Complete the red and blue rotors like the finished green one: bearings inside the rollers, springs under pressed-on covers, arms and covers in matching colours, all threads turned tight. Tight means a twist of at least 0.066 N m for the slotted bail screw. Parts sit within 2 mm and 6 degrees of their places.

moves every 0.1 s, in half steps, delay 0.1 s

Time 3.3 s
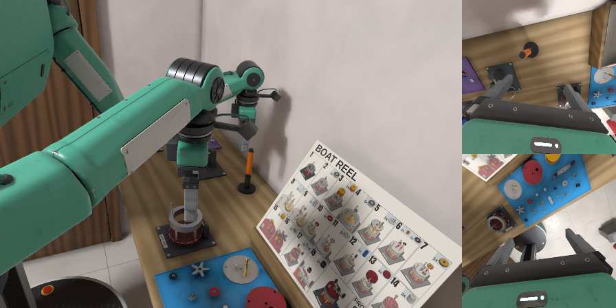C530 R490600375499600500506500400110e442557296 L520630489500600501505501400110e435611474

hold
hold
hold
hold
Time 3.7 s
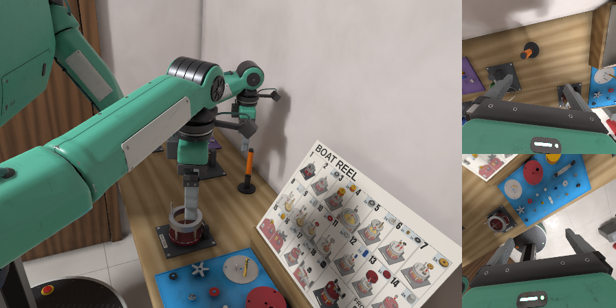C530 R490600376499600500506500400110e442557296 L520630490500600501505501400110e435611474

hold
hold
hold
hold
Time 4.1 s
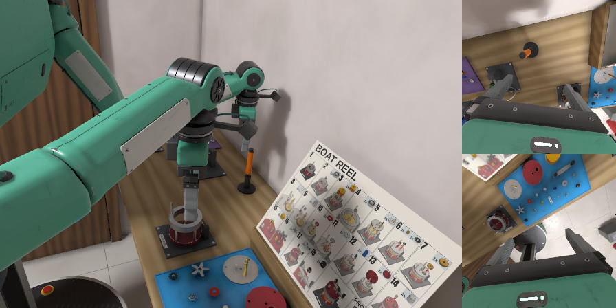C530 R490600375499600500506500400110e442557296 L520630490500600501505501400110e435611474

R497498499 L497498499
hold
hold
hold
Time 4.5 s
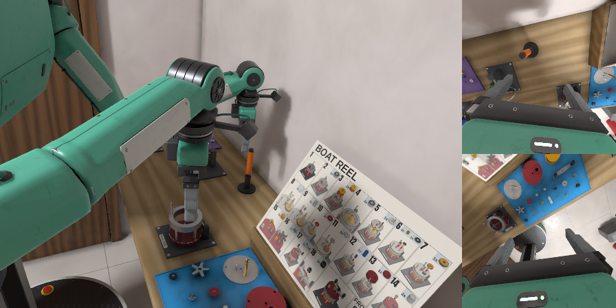C530 R490600375499600500506500400110e442557296 L520630490500600501505501400110e435611474

L493498508500500500460e502496496
L493498508500500500460e503496494
L496498505500500500460
L498498504500500500472
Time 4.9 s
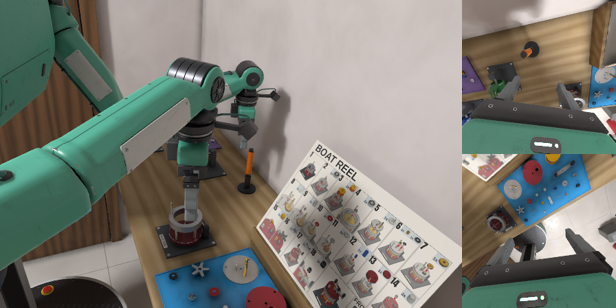C530 R490600375499600500506500400110e442557296 L520630491500600501505501400070e435610473

hold
hold
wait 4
L495496503
hold
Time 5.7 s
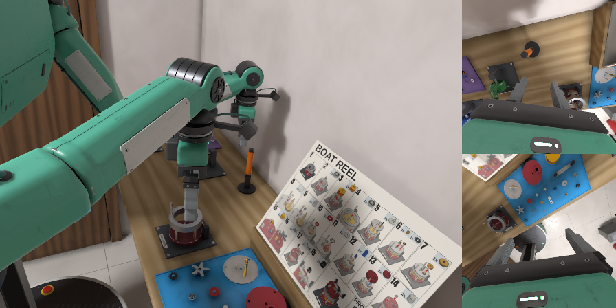C530 R490600375499600500506500400110e442557296 L520630491500600501505501400051e435610473

hold
hold
L485500518501496495500
L469500539504492486500e466534525
L451502563507488477500e443550533
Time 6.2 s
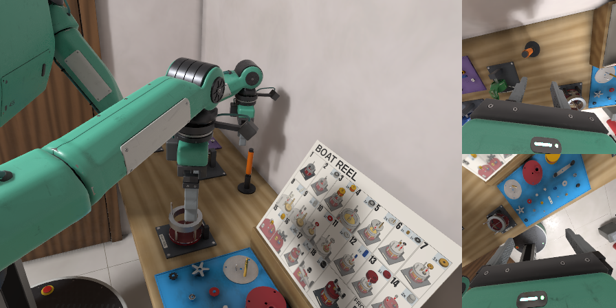C530 R490600375499600500506500400110e442557296 L519629492501600501506501400051e434611473

L440500579510488473500
L432502586508488474500
L430502587507488477500
L431502584506490483500
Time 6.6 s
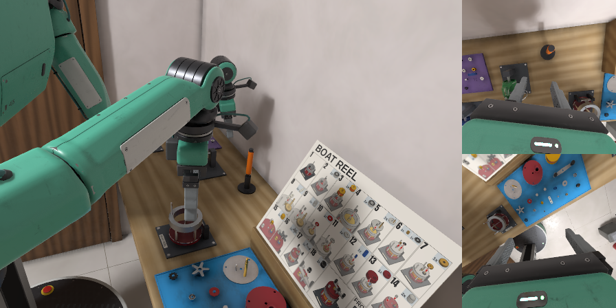C530 R490600375499600500506500400110e442557296 L507630507518598507515505401051e419622479

L429502585505492485500
L429502585506494487500
L432504581505494488500e451522512
L443502568503494489500e464514502
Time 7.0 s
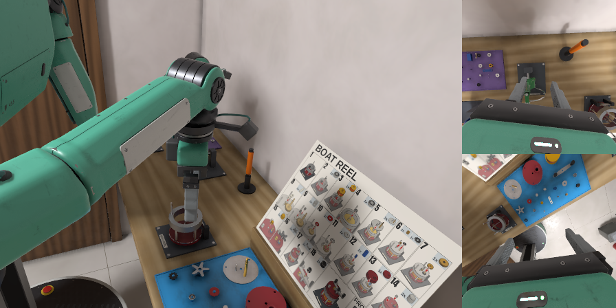C530 R490600375499600500506500400110e442557296 L493630524529595513522507403051e406630485

L459500549502496492500
L478500526502498496500
L492500510
hold
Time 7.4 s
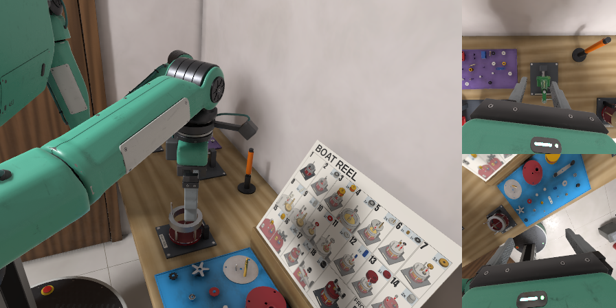C530 R490600375499600500506500400110e442557296 L484631535535592515525507403051e399632486

hold
hold
hold
L498498501
L504494500501500497500
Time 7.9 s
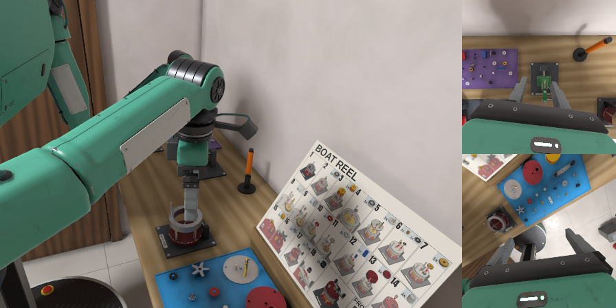C530 R490600375499600500506500400110e442557296 L484631535534593516525507403051e399632486

L514486501501504495500e508498514
L527474498502506492500e513498527
L537464497503508489500e518496538
L549456492504510486500e522494545
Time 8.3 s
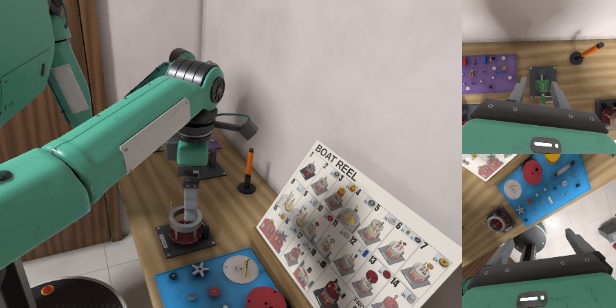C530 R490600375499600500506500400110e442557296 L489627534539591516522507403051e400632488

L557448490505514485500e525492555
L561440485506516483500e530488563
L562434480506518483500e531484572
L563432473505520481500e533480580
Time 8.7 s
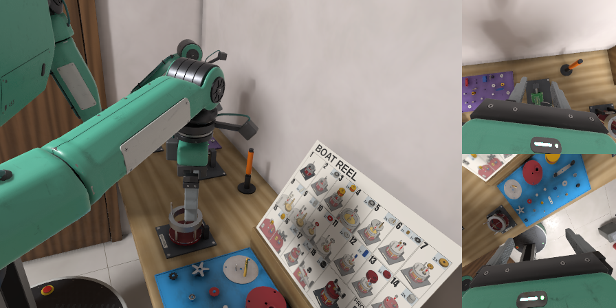C530 R490600375499600500506500400110e442557296 L501616531550585515514510401051e405630499

L562432468504522484500e533472588
L556436465505524485500e534466594
L550442462505526488500e532458599
L541454462505524493500e527452602
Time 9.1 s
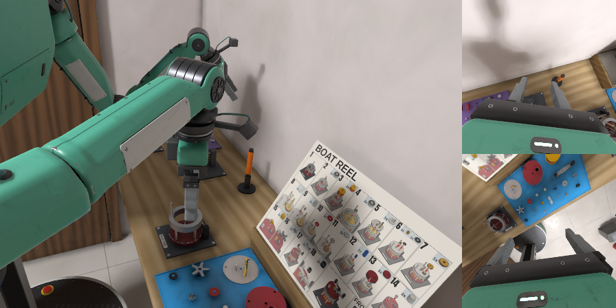C530 R490600375499600500506500400110e442557296 L513603524560579510499513401051e412625517

L531462466503522498500e525442606
L519476473503522501500e519434607
L509490483501520506500e514428608
L500504496502514511500e509422606
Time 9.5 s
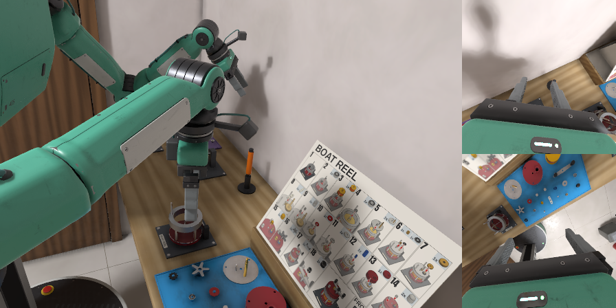C530 R490600375499600500506500400110e442557296 L520597517562578503483517403051e417613539

L490514511500508516500e502414603
L478524526500504521500e493410599
L468530544498498524500e483406593
L458536559497492527500e474406587
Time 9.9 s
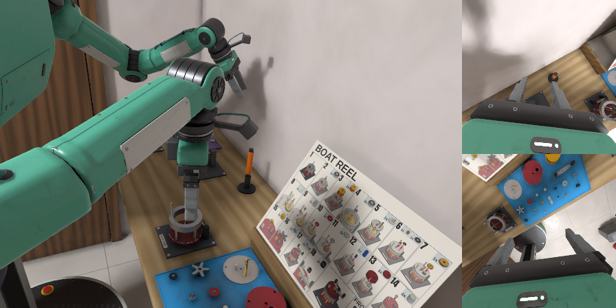C530 R490600375499600500506500400110e442557296 L517601520551586501477515404051e417596560

L450536573497486527500e467406579
L443534584496480528500e461410572
L435528591495476526500e457414562
L429524597495472526500e453414555
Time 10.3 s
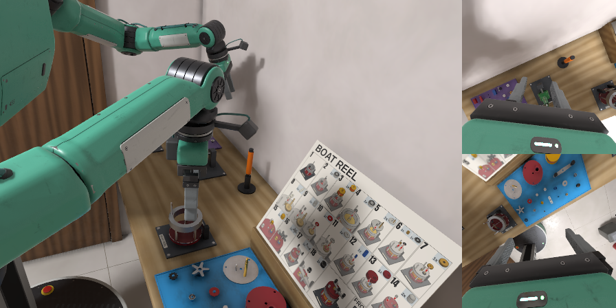C530 R490600375499600500506500400110e442557296 L507609536533594504486509401051e410577578

L426520596494470525500e450422545
L425514594494468522500e448430537
L426508592493468520500e446438531
L427504585494468517500e448442526
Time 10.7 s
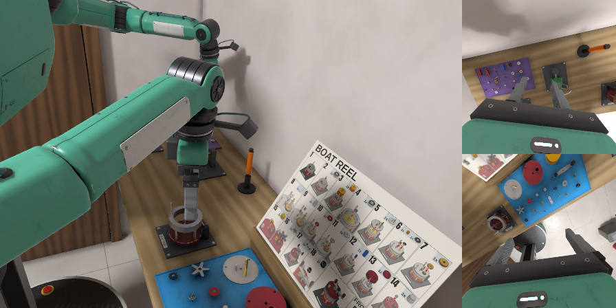C530 R490600376499600500506500400110e442557296 L492614556516599505507504400051e398560588

L430502575495468515500e449450520
L434500566494472513500e454456516
L440498556494476510500e462466511
L448496546495478507500e467472507
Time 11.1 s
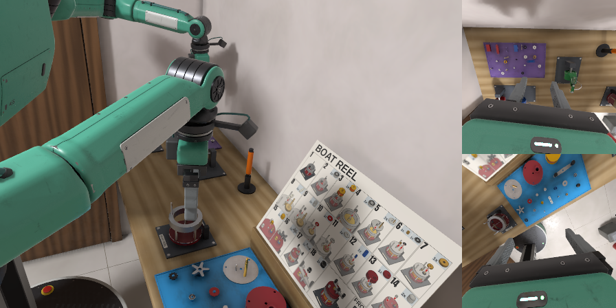C530 R490600376499600500506500400110e442557296 L478614572505600503528501404051e387549593

L458496536495482507500e475480505
L468496525496486505500
L479498515498490504500
L488498507
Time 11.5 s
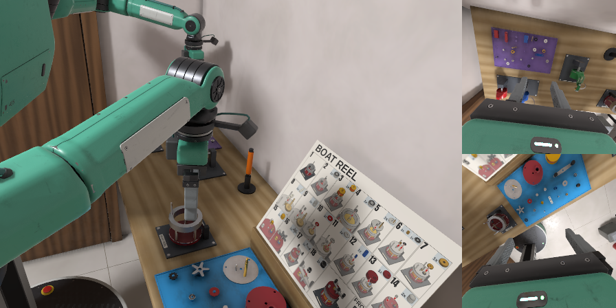C530 R490600376499600500506500400110e442557296 L471614579501600500540500408051e380543594

hold
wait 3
L498496497
L499496494
hold
